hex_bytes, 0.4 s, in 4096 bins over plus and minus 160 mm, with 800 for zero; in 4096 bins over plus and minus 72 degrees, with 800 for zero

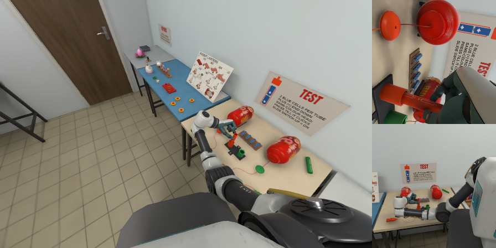R 275 588 418, 63 53 -57, 68 -1 74, 6, tips 16 33 124, 15 64 125, 6 45 64, -10 43 56, -22 41 51. Base. Camera 691, 0 76 66, 100 0 0

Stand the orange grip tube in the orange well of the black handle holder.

87A8018387FB7F0807FFF800800800800800800800800800800800800800800800800800800
